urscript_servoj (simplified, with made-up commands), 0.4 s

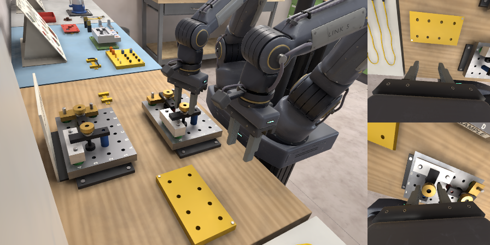R joints -77 47 -56 103 23 60 -12, 380 10 118, 0 0 -100, 44 -90 0, 42. L joints 16 7 16 106 -24 68 9, 389 280 172, 0 0 -100, 0 -100 0, 50. Torso joints 528. Base. Camera 733 600 540, -42 -70 -57, -88 46 8
right: servoj([-1.3375, 0.8166, -0.9784, 1.7890, 0.3954, 1.0400, -0.2143])
right: rq_move(158)
left: servoj([0.2709, 0.1252, 0.2794, 1.8586, -0.4166, 1.1952, 0.1650])
left: rq_move(139)
set_torso([0.528])
set_base([0.000, 0.000, 0.0000])

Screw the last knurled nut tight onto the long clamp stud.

right: servoj([-1.2040, 0.7053, -0.7530, 1.7879, 0.1877, 0.9981, -0.9296])
left: servoj([0.2706, 0.1247, 0.2796, 1.8579, -0.4166, 1.1968, 0.1651])
set_base([0.000, 0.000, -0.0001])
